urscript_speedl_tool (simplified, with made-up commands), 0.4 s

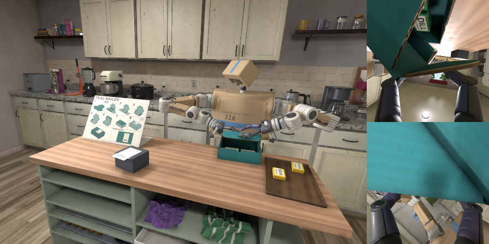R 318 373 1040, 81 35 -48, 9 72 69, 99, tips 0 -58 146, 0 58 146. L 313 311 951, -83 39 39, -36 17 -92, 50, tips 0 33 146, 0 -33 146. Base. Camera 468, 1 27 96, 100 -3 0

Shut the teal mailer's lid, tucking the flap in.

right: speedl(in_tool([0.005, 0.000, 0.001, -0.05, 0.00, 0.10]), a=5)
right: rq_move(58)
right: set_thumb([0.000, 0.000, 0.000])
right: set_index([0.000, 0.000, 0.000])
left: speedl(in_tool([0.027, 0.011, 0.011, 0.26, -0.05, -0.60]), a=5)
left: rq_move(153)
left: set_thumb([0.000, 0.000, 0.000])
left: set_index([0.000, 0.000, 0.000])
set_base([0.000, 0.000, 0.000])
